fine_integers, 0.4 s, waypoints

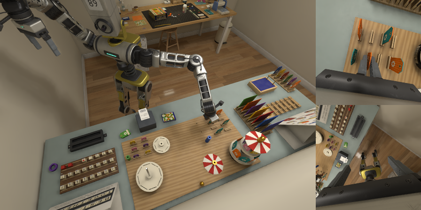R 398 -67 566, 0 0 -100, 0 -100 0, 110. L 96 731 67, -30 30 -91, 71 71 0, 9. Base. Camera 682 619 921, -51 -27 -82, -44 90 -2
39751,-6679,56561,-31391,20,-29,11000,9650,73069,6681,-10426,-25234,-2286,949,0,0,0

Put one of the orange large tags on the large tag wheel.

39755,-6669,56549,-31391,20,-28,11000,9418,73147,9956,-10424,-25239,-2291,975,1,-3,0
